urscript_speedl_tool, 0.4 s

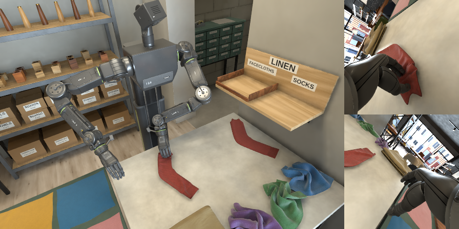R -316 771 632, 18 97 -18, 67 -26 -69, 71, tips 12 -3 105, 18 81 105, 3 81 105, -10 81 103, -23 79 90. L -112 891 849, 18 98 1, -2 -1 100, 28, tips 13 -19 104, 17 -59 105, 3 -59 105, -11 -60 102, -23 -62 92. Base. Camera 907, -4 58 81, 100 8 0

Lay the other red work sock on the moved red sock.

speedl(in_tool([0.000, 0.000, 0.000, 0.00, 0.00, 0.00]), a=5) # right
rq_move(31) # right
set_thumb([0.000, 0.000, 0.000]) # right
set_index([0.000, 0.000, 0.000]) # right
set_middle([0.000, 0.000, 0.000]) # right
set_ring([0.000, 0.000, 0.000]) # right
set_little([0.000, 0.000, 0.000]) # right
speedl(in_tool([0.001, 0.010, 0.001, 0.00, 0.00, 0.00]), a=5) # left
rq_move(118) # left
set_thumb([0.000, 0.017, 0.000]) # left
set_index([0.000, -0.020, 0.000]) # left
set_middle([0.000, -0.018, 0.000]) # left
set_ring([0.000, -0.017, 0.000]) # left
set_little([0.000, -0.016, 0.000]) # left
set_base([0.000, 0.000, 0.000])
